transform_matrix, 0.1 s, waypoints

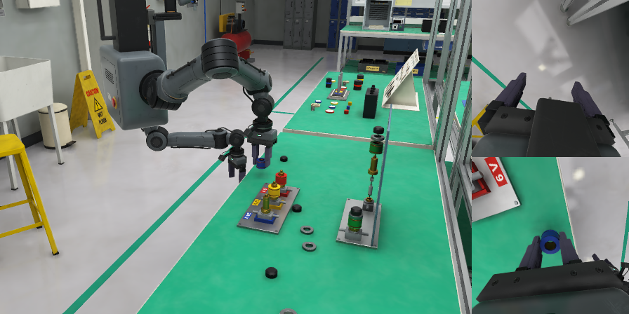R 332 -400 850, 0 0 -100, -59 81 0, 36. L 462 41 564, 0 0 -100, 0 -100 0, 94. Base. Camera -407 -1630 1468, 42 82 -39, 89 -46 0
right matrix: -0.807 -0.591 0.001 0.332 -0.591 0.807 0.001 -0.400 -0.002 0.000 -1.000 0.850; gripper: 0.036
left matrix: 1.000 0.000 0.000 0.462 0.000 -1.000 0.000 0.041 0.000 0.000 -1.000 0.564; gripper: 0.094
base: 0.000 0.000 0.000

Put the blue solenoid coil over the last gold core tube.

right matrix: -0.807 -0.591 0.001 0.315 -0.591 0.807 0.001 -0.433 -0.001 0.000 -1.000 0.908; gripper: 0.024
